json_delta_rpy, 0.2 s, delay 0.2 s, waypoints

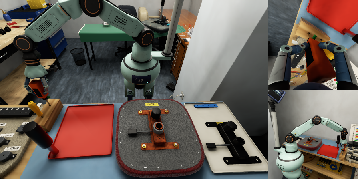R 346 -572 188, 27 -4 -96, 96 3 27, 38, tips 0 -22 144, 21 14 145, -30 15 146. Base. Camera 866 -80 679, -73 2 -68, 2 100 1

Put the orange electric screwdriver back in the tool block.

{"arm": {"position": {"x": 0.0, "y": 0.0, "z": -32.0}, "rotation": {"roll": -0.1, "pitch": -0.1, "yaw": 0.0}, "grip": 0.17, "thumb": {"thumb_x": 0.0, "thumb_y": 21.3, "thumb_z": -11.0}, "index": {"index_x": -28.1, "index_y": -18.2, "index_z": -18.1}, "middle": {"middle_x": 32.9, "middle_y": -16.3, "middle_z": -17.0}}, "base": {"forward": 0.1, "left": 0.5, "turn_left": 0.0}}
